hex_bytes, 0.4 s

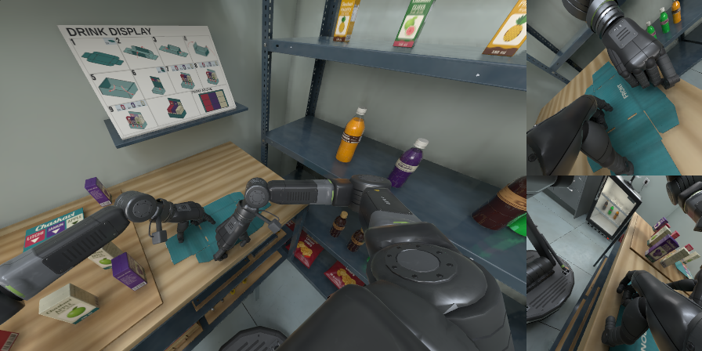R -84 552 263, 0 100 0, -79 0 -61, 29, tips 16 17 107, 16 77 107, 6 44 74, -9 41 66, -21 39 60. L -212 536 328, 1 100 1, -79 1 -62, 69, tips 15 12 122, 16 -102 125, 6 -43 75, -10 -40 66, -21 -39 60. Base. Head -34 40. Camera 548, 1 66 75, 100 -2 0

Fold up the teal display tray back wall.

7827FE81F800800800B348008008008008008008008008008008008008008008008087FF7FC8008008006E6800800800800800800800800800800800800800800800800800800800800
